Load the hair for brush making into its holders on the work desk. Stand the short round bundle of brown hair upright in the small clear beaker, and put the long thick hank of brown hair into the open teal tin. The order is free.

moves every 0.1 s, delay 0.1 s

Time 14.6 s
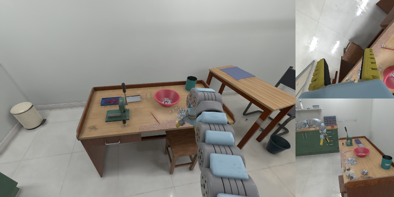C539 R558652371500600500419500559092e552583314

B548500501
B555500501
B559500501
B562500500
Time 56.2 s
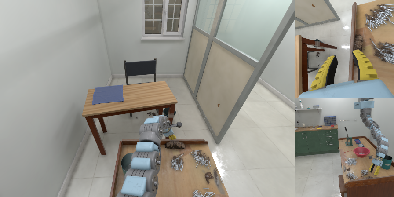C539 R542680388544585531527520406046e499620313

R502515499503514501500
R500511501502512500500
R500507500501508500500
R500504500501504501500
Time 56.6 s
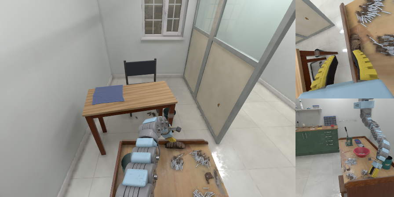C539 R543686388549584524506525403046e498621317

R500503499501502500500
hold
hold
hold
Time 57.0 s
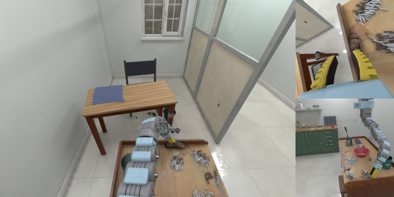C539 R543687388550583523501526403046e498622318

R502505501
R504509501
R506514501
R505517501
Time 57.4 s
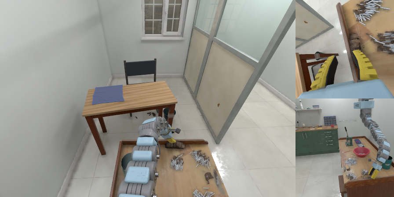C539 R544689388550583524502526404046e499622319

R505513498
R503507494500500501500
R501504489
R500501486e494503487
